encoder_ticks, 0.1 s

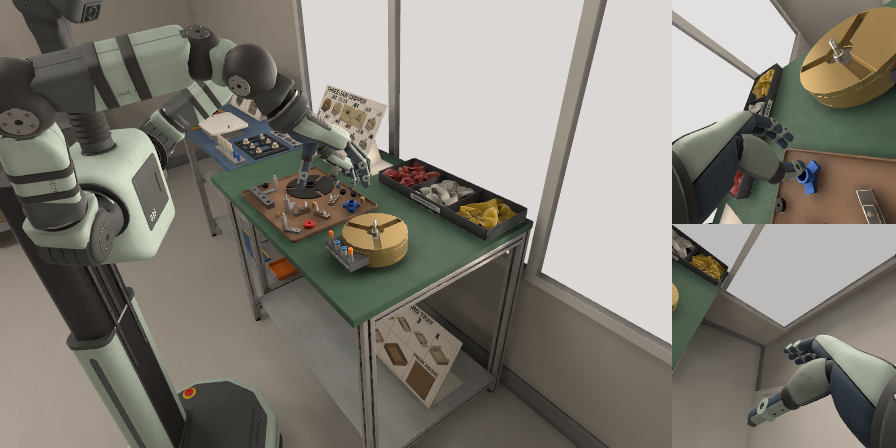R joints 168 24 26 92 45 -36 -29, 525 -250 458, 0 0 -100, 100 0 0, 81, tips 13 -10 103, 18 89 104, 3 89 105, -11 90 102. L joints 125 18 -23 89 -32 -3 -28, 574 361 122, 0 -1 -100, -97 24 0, 28, tips 12 -19 104, 20 -59 105, 5 -59 106, -8 -34 55. Torso joints 797. Base. Camera 515 -851 762, 1 84 -54, 100 -6 -7
3963,2323,2344,3094,2557,1643,1717,81,13,-10,103,18,89,104,3,89,105,-11,90,102,3472,2254,1787,3055,1687,2016,1725,28,12,-19,104,20,-59,105,5,-59,106,-8,-34,55,797,0,0,2048

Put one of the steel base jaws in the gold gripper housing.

3963,2322,2344,3094,2557,1643,1717,81,13,-10,103,18,89,104,3,89,105,-11,90,102,3432,2349,1746,2966,1596,1943,1630,28,13,-19,104,20,-59,105,5,-60,106,-8,-34,55,797,0,0,2048
